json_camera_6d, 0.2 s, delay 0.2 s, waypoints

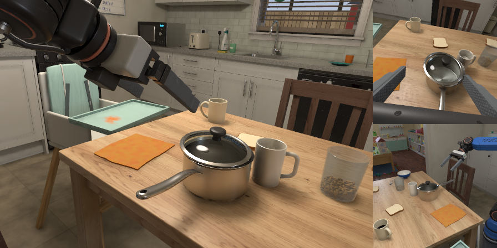R -45 -52 483, 44 32 84, 81 25 -52, 128. Camera 1118, 5 -94 -35
{"arm": {"position": [-0.045, -0.052, 0.483], "rotation": [0.377, -0.914, 0.151, 0.814, 0.249, -0.525], "gripper": 0.128}}

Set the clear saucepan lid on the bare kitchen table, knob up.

{"arm": {"position": [0.033, -0.012, 0.565], "rotation": [0.552, -0.820, 0.150, 0.633, 0.295, -0.716], "gripper": 0.128}}
